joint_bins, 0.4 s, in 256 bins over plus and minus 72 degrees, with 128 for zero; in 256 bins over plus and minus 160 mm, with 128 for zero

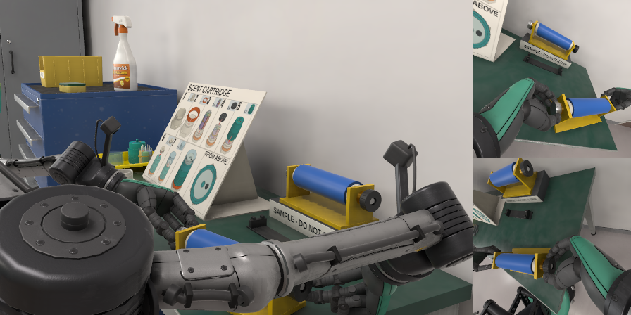R joints 20 69 -3 77 116 -85 22, 463 -405 58, -34 85 -40, 80 4 -60, 30, tips 14 23 124, 23 67 125, 6 68 126, -10 43 56, -22 42 51. L joints 59 28 -74 117 16 -50 120, 455 -157 59, -4 -87 -50, -98 -5 17, 24, tips 15 -25 124, 21 -64 126, 4 -64 125, -12 -58 122, -27 -60 109. Torso joints 150. Base. Camera 4 -769 342, 67 72 -20, 73 -68 0

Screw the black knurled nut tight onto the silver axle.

169 115 100 104 109 95 152 40 128 128 128 128 128 128 128 128 128 128 128 128 128 128 128 128 128 128 128 128 128 128 23 128 128 128 128 128 128 128 128 128 128 128 128 128 128 128 128 128 128 128
